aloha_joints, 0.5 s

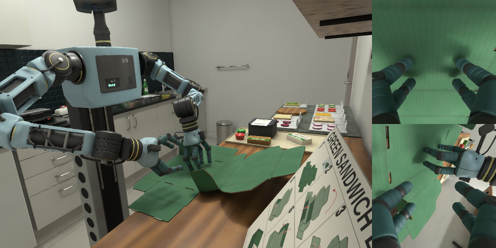R joints 26 65 -51 107 127 -33 -106, 466 -132 970, 31 86 -41, -33 50 80, 60, tips 19 -38 132, 19 38 131, -19 38 131, -19 -38 131. L joints 54 19 -78 93 43 -86 -19, 472 19 882, 25 0 -97, 0 100 0, 60, tips 18 38 131, 19 -38 131, -19 -38 131, -19 38 131. Torso joints 770. Base. Camera 860 -671 1247, -52 81 -25, 85 53 -6
[0.946, 0.330, -1.359, 1.627, 0.745, -1.501, -0.334, 0.53, 0.018, 0.038, 0.131, 0.019, -0.038, 0.131, -0.019, -0.038, 0.131, -0.019, 0.038, 0.131, 0.457, 1.134, -0.893, 1.869, 2.218, -0.580, -1.844, 0.54, 0.019, -0.038, 0.132, 0.019, 0.038, 0.131, -0.019, 0.038, 0.131, -0.019, -0.038, 0.131, 0.770, 0.000, 0.000, 0.000]

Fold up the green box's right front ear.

[0.938, 0.331, -1.368, 1.620, 0.732, -1.485, -0.332, 0.58, 0.019, 0.039, 0.131, 0.019, -0.042, 0.132, -0.019, -0.038, 0.131, -0.019, 0.037, 0.131, 0.365, 1.248, -0.863, 1.882, 2.336, -0.723, -1.879, 0.54, 0.019, -0.038, 0.132, 0.019, 0.038, 0.131, -0.019, 0.038, 0.131, -0.019, -0.038, 0.131, 0.770, 0.000, 0.000, 0.000]
